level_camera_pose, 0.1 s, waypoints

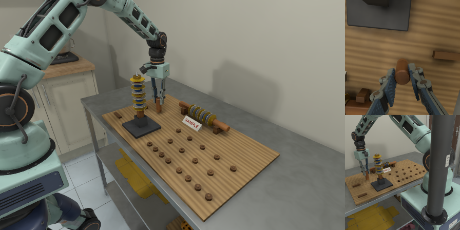R -66 422 878, 0 100 0, -86 0 51, 25. Base. Camera 510, 0 50 86, 100 -1 0
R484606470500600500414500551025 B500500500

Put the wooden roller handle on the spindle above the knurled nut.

R481593467500600500405500530017
